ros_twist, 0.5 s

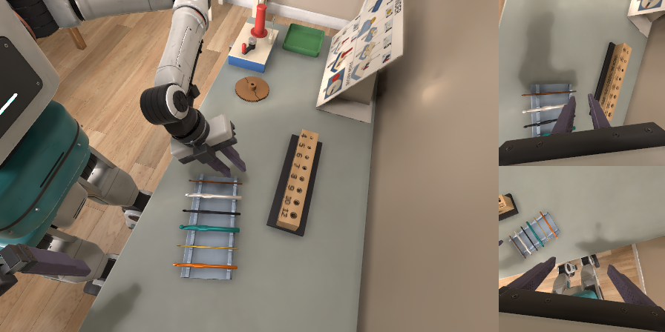R 280 -221 254, 4 9 -99, -52 -85 -10, 128. L 480 131 111, 44 12 -89, 83 33 46, 31. Base. Camera 542 -174 678, -4 49 -87, 98 20 7

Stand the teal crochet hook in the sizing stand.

right_twist: {linear: {x: 0.000, y: 0.000, z: 0.000}, angular: {x: 0.00, y: 0.00, z: 0.00}}
right_gripper: {position: 0.128}
left_twist: {linear: {x: 0.017, y: -0.080, z: 0.001}, angular: {x: -0.42, y: -0.04, z: 0.78}}
left_gripper: {position: 0.031}
cmd_vel: {linear: {x: 0.000, y: 0.000}, angular: {z: 0.000}}
